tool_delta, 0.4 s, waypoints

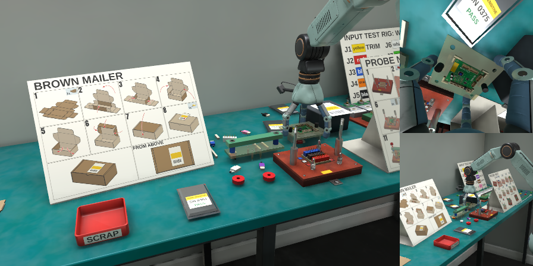R 310 386 898, 0 100 0, 96 0 29, 116, tips 0 -66 147, 56 32 147, -59 33 148. Base. Camera 424, -2 39 92, 100 5 0

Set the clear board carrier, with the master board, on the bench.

R500500508500500500485t500508501i483493501m518494502 B499500500
